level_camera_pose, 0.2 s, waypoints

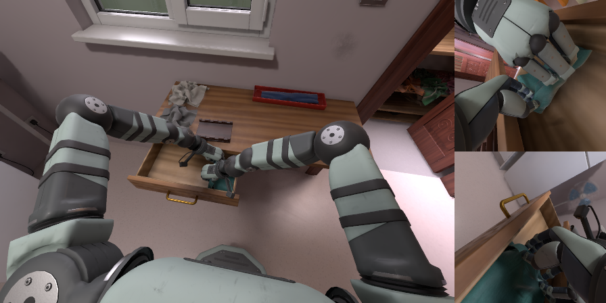R -66 656 316, 3 98 20, -98 0 18, 0, tips 12 36 102, 19 48 105, 3 49 105, -11 45 103. L -51 656 401, 4 98 21, -98 0 17, 1, tips 14 -36 103, 16 -50 105, 3 -48 105, -10 -45 100. Base. Head 10 55. Camera 1410, 0 82 57, 100 0 0
R484664329503598520402500518000t500500500i500500500m500500500r500500500 L487664350504598521402500517001t500500500i500500500m500500500r500500500 B500500500 E500500

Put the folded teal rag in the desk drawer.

R480666330503598520402499518000t504521489i499486494m501493496r500499499 L484666351504598521402500517000t502479489i501517493m500507497
